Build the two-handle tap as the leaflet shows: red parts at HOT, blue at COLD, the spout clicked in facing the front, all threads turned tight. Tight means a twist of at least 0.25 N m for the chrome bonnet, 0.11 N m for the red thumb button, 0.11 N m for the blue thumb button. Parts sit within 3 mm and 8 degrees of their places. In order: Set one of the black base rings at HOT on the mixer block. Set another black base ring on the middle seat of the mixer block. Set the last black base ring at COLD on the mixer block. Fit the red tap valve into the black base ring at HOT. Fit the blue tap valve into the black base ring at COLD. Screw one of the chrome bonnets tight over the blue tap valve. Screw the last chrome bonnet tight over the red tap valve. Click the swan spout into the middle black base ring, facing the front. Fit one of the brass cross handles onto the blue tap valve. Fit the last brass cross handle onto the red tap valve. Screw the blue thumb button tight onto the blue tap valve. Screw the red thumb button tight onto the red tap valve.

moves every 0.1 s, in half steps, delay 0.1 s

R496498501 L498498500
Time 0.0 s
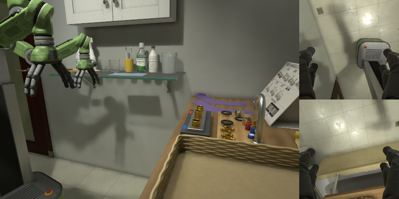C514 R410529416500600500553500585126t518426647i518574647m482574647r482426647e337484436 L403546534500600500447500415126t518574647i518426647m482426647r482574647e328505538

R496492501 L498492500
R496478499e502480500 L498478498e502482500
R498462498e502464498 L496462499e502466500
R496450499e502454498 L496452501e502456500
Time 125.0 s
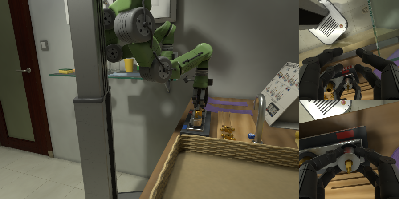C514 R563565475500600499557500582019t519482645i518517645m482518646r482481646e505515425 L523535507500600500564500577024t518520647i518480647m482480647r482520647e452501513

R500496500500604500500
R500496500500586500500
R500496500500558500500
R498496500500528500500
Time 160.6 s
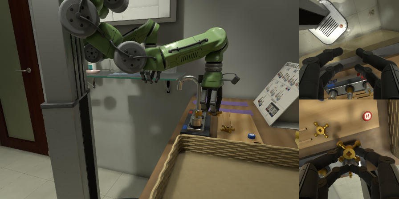C514 R556552421501600500437501422017t518484646i518517646m482506642r482494642e482502400 L501535492500600500564500577024t518520647i518480647m482480647r482520647e429500497

R449482546500552502500
R467510530500530502500
R483526517500514502500
R495520505
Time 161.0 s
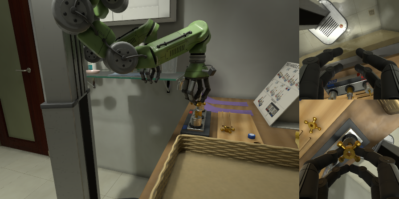C514 R545547430501600500412501453017t518484646i518517646m482506642r482494642e476503400 L501535492500600500564500577024t518520647i518480647m482480647r482520647e429500497

hold
hold
hold
R498500500
R498504500
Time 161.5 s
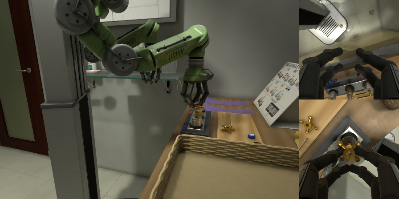C514 R544550431500600500411500455017t518484646i518517646m482506642r482494642e476504400 L501535492500600500564500577024t518520647i518480647m482480647r482520647e429500497

R500508500
R502510498
R502510498500502502500
R500510498
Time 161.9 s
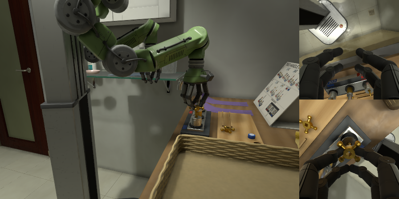C514 R545552431500600500411500455017t518484646i518517646m482506642r482494642e476505400 L501535492500600500564500577024t518520647i518480647m482480647r482520647e429500497

R500510498500500500500
R500510500500498498500
R498510500
R498510498500498500500
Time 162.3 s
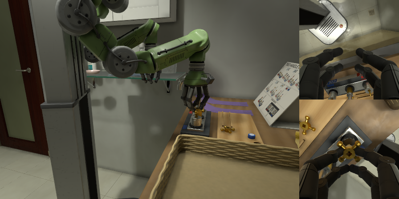C514 R545554431500600500411500455017t518484646i518517646m482506642r482494642e476506400 L501535492500600500564500577024t518520647i518480647m482480647r482520647e429500497

R498510498500498500500
R498512500500498500500
R498512500500496500500
R498510498500494500500
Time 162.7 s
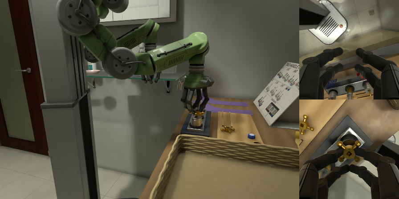C514 R545556431500600500411500454017t519484646i518517646m482506642r482494642e476507400 L501535492500600500564500577024t518520647i518480647m482480647r482520647e429500497

R496510499500494500500
R498506500500496500500
R498502500
hold
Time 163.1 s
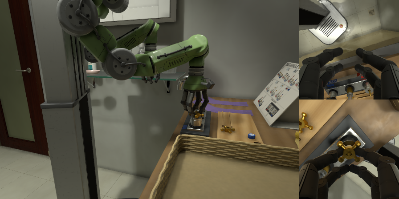C514 R545558431500600500413500451017t519484646i518517646m482506642r482494642e476507399 L501535492500600500564500577024t518520647i518480647m482480647r482520647e429500497

hold
Rt500508497i500489496m500495498r500504498
Rt500501500i500498500m500499500r500501500
Rt500499500i500501500m500501500r500499500
Rt500498500i500501500m500502500r500499500
Rt500498500i500502500m500502500r500498500
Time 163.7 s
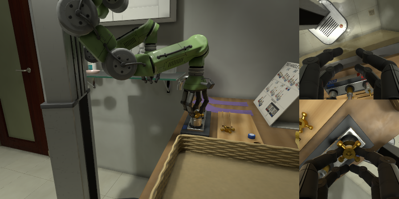C514 R545558431500600500413500450020t519482646i518519646m482507643r482493643e476507399 L501535492500600500564500577024t518520647i518480647m482480647r482520647e429500497

Rt500498500i500502500m500502500r500497500
Rt500493500i500507500m500511502r500488502
Rt500492500i500507500m500515503r500485503
Rt500495500m500514503r500486503
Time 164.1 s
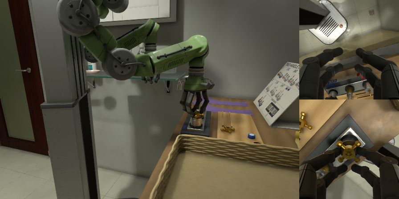C514 R545559431499600500413499450030t519477646i518523646m482514644r482486644e476507399 L501535492500600500564500577024t518520647i518480647m482480647r482520647e429500497

Rt500498500m500509502r500491502
Rm500505501r500495501
hold
R498494500
R500478500m500501500r500499500
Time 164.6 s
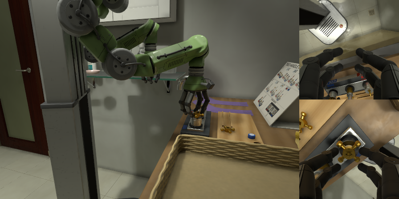C514 R545559431499600500413499450037t519473646i518527646m482526646r482474646e476507399 L501535492500600500564500577024t518520647i518480647m482480647r482520647e429500497

R506462499500498498500
R521452502500496500500
R541458505500492500500
R566478507500486500500
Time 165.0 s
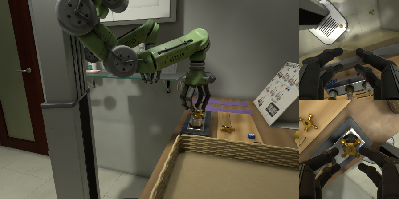C514 R547552431500600500414500449037t519473646i518527646m482527646r482474646e478505400 L501535492500600500564500577024t518520647i518480647m482480647r482520647e429500497

R583504508500480500500
R595532508500476500500
R594550506500476500500
R584556505502478498500
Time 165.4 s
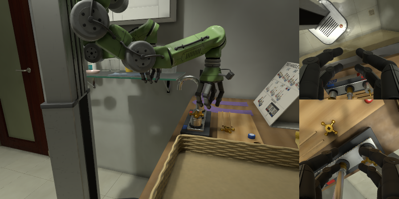C514 R563552433499600500421499438037t519473646i518527646m482527646r482473646e493502406 L501535492500600500564500577024t518520647i518480647m482480647r482520647e429500497

R563554503502484498500
R535546502
R512536500
hold
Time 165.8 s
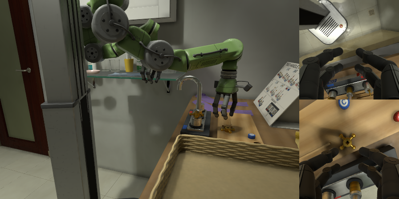C514 R577563434498600500429499429037t519473646i518527646m482527646r482473646e505501409 L501535492500600500564500577024t518520647i518480647m482480647r482520647e429500497

hold
R498500500
hold
R500506500
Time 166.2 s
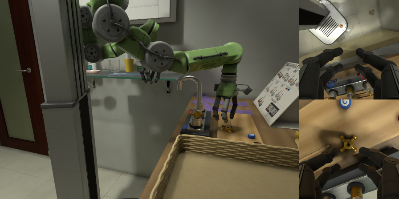C514 R578566434499600500429500430037t519473646i518527646m482527646r482473646e505502409 L501535492500600500564500577024t518520647i518480647m482480647r482520647e429500497

R498516498500498498500
R498528498
R498538500
R498540500
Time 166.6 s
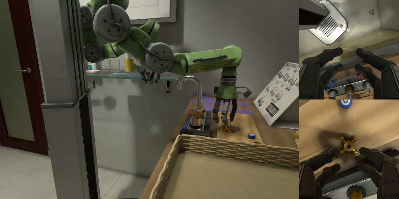C514 R578569434500600500430500429037t519473646i518527646m482527646r482473646e505503409 L501535492500600500564500577024t518520647i518480647m482480647r482520647e429500497

R498532500
R498522498
R498510498
hold
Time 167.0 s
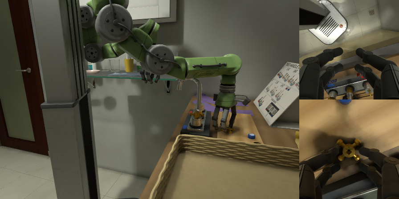C514 R578577434500600500430500429037t519473646i518527646m482527646r482474646e505505409 L501535492500600500564500577024t518520647i518480647m482480647r482520647e429500497

hold
Rt500504500i500497500m500496500r500503500
Rt500510500i500491500m500491500r500509500
R500498500t500512500i500489500m500489500r500511500
